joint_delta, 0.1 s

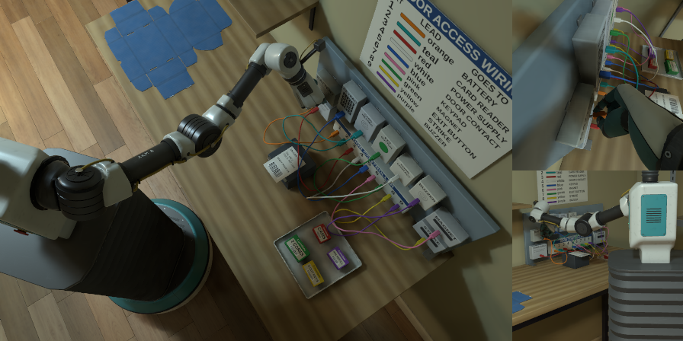R joints 57 28 43 -17 -90 126, 565 -616 165, 50 -19 -84, -70 -67 -27, 0, tips 5 47 119, 17 64 127, 7 45 63, -10 43 56, -22 42 51. Torso joints 387. Base. Camera -108 -664 1216, 33 15 -93, 29 -95 -5

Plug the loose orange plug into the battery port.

R483501531510489498500t511521490i504469487m500500500r500500500l501499501 B500500500
